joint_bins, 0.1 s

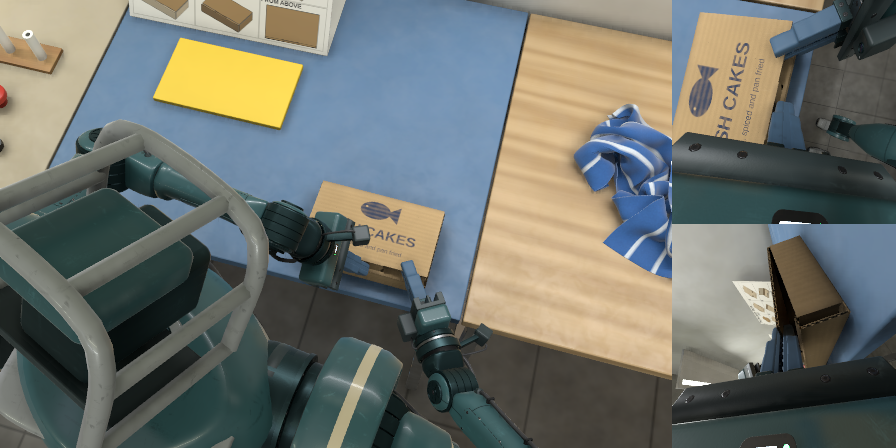R joints -9 67 -49 117 66 29 -112, 362 -193 63, 78 61 -11, -13 -1 -99, 2. L joints 56 14 -88 111 -139 68 12, 336 -118 67, 21 -48 -85, -98 -12 -17, 0. Torso joints 480. Base. Camera -52 -268 1184, 37 18 -91, 37 -93 -3

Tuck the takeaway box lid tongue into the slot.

128 128 128 128 128 128 128 1 130 128 130 130 131 130 128 1 128 128 128 128
